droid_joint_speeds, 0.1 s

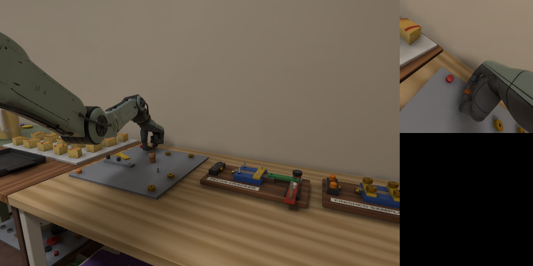R joints -19 51 47 -13 -64 22, 848 246 10, 0 0 -100, 100 -1 0, 4, tips 22 39 128, 24 70 131, 8 53 78, -13 50 70. Torso joints 577. Base. Camera -17 -432 362, 87 43 -24, 44 -90 0

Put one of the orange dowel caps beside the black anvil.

[0.06, -0.05, 0.36, 0.07, -0.28, -0.14, 1.00, 0.000, 0.000, 0.000, 0.000, 0.000, 0.000, 0.000, 0.000, 0.000, 0.000, 0.000, 0.000, 0.000, 0.000, 0.000, 0.00]
